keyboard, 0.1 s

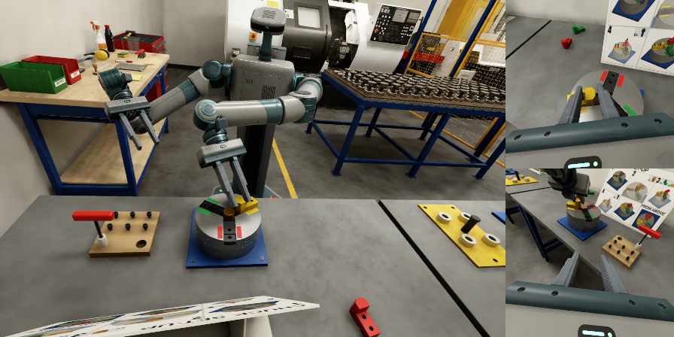R -296 411 697, 59 54 -60, -71 0 -70, 46. L 19 440 494, 46 64 -61, -80 0 -60, 32. Base. Camera 567, 7 56 83, 99 -12 0

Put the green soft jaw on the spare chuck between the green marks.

L> d8 r11 s6 e3
